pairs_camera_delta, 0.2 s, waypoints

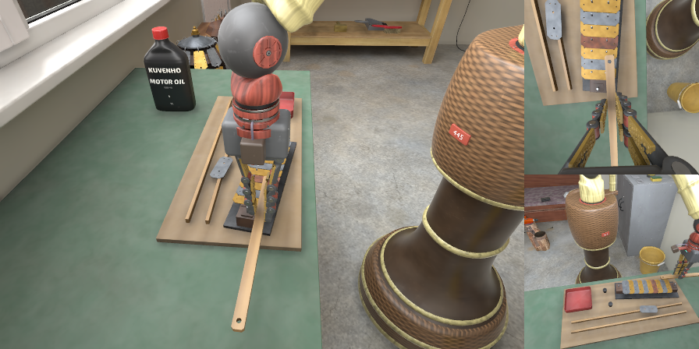R -2 53 556, 3 75 66, 99 7 -13, 16. Camera 504, -2 -76 -65

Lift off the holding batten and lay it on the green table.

position x=-7 y=+41 z=-39 rotation rx=-0.3 ry=-1.3 rz=-0.7 grip=-16
